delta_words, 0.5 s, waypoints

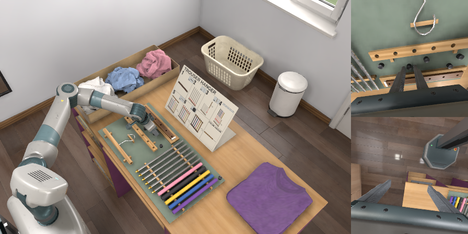R 119 1129 154, 0 100 0, -62 0 79, 128. L -118 1410 1030, 27 94 21, -62 0 78, 28. Base. Camera 1442, 0 78 63, 100 0 0

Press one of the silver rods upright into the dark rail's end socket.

R near 1 tipaway 0 L up 40 near 50 tipnear 7 tipleft 8 B500500500
